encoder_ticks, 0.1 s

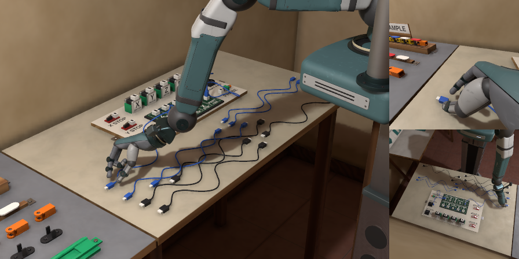R joints -51 77 87 -36 54, 444 529 28, -12 63 -77, 98 19 1, 10, tips 15 29 124, 15 64 125, 6 43 74. Torso joints 836. Base. Camera -654 1175 867, 67 -56 -49, -65 -76 -1
1469,2925,3038,1635,2659,10,15,29,124,15,64,125,6,43,74,836,0,0,2048

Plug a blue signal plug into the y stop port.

1463,2951,3000,1649,2658,9,15,29,124,15,64,125,6,43,74,836,0,0,2048
